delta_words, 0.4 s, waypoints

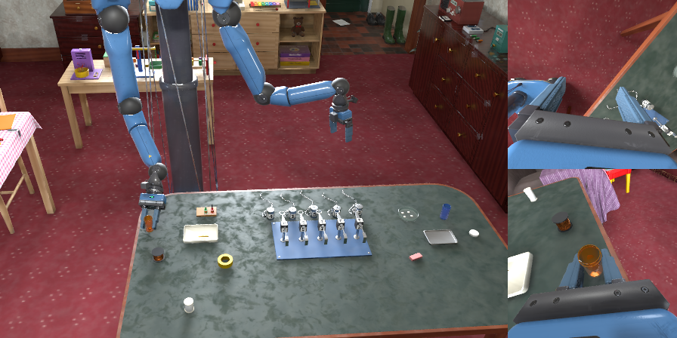R -392 1229 1346, -7 52 -85, -100 0 9, 34. L 388 1069 1764, 12 99 -3, 48 -9 -87, 94. Base. Camera 1257, 0 58 81, 100 -1 0

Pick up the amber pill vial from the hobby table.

R up 5 tipaway 1 tipright 1 close 11 L right 1
